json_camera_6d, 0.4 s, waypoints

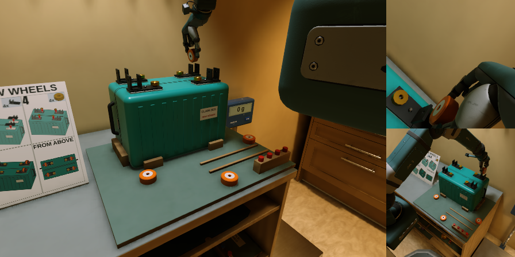R -2 -281 808, 10 88 46, -51 -35 78, 28, tips 15 16 125, 15 74 125, 6 45 64. Base. Camera 399, 1 -91 -41
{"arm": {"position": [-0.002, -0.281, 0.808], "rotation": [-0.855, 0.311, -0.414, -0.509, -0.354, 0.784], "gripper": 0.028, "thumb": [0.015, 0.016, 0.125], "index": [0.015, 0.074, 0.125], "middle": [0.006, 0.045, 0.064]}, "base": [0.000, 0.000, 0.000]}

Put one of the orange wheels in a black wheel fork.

{"arm": {"position": [-0.003, -0.273, 0.810], "rotation": [-0.855, 0.312, -0.413, -0.508, -0.354, 0.785], "gripper": 0.013, "thumb": [0.015, 0.023, 0.124], "index": [0.015, 0.067, 0.124], "middle": [0.007, 0.045, 0.064]}, "base": [0.000, 0.000, 0.000]}
